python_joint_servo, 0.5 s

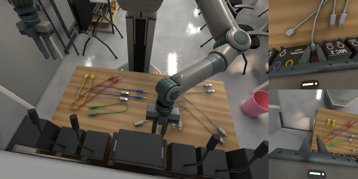R joints 105 74 -106 126 -96 80 -128, 497 -402 204, 17 0 -99, 0 100 0, 30. L joints 70 29 -82 82 52 -71 56, 782 167 54, 43 0 -90, 1 100 1, 27. Torso joints 757. Base. Camera 933 81 693, -52 -7 -85, -13 99 0
right.servo_j([1.837, 1.298, -1.854, 2.207, -1.667, 1.397, -2.229])
right.gripper.move(0.030)
left.servo_j([1.222, 0.499, -1.427, 1.433, 0.901, -1.242, 0.983])
left.gripper.move(0.027)
torso.move(0.757)
base.move(0.000, 0.000, 0.000)

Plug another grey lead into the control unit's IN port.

right.servo_j([1.837, 1.298, -1.854, 2.208, -1.668, 1.397, -2.228])
left.servo_j([1.247, 0.571, -1.408, 1.620, 0.910, -1.343, 1.059])
left.gripper.move(0.030)
